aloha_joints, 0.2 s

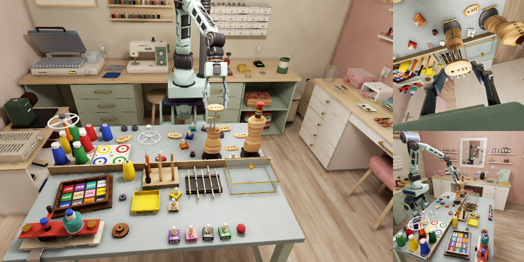R joints 13 10 33 108 -23 38 34, 561 117 1169, 47 0 -88, 0 100 0, 74. Torso joints 420. Base. Camera 1508 -73 1683, -82 9 -57, 9 100 3
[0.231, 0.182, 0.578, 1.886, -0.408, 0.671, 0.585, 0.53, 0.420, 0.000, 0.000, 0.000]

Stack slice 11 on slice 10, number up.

[0.221, 0.194, 0.569, 1.904, -0.430, 0.645, 0.608, 0.47, 0.420, 0.000, 0.000, 0.000]
